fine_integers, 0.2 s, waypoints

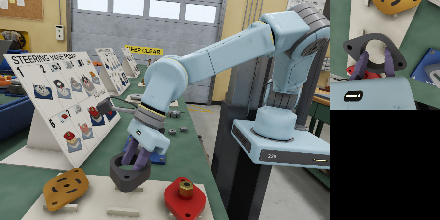R 493 -533 75, 21 -36 -91, -87 -50 0, 38. Camera 906 -478 312, -96 3 -28, 0 100 9
49266,-53337,7539,24915,-14366,5537,3840

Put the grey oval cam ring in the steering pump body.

38939,-52727,12090,24849,-14446,5514,7200
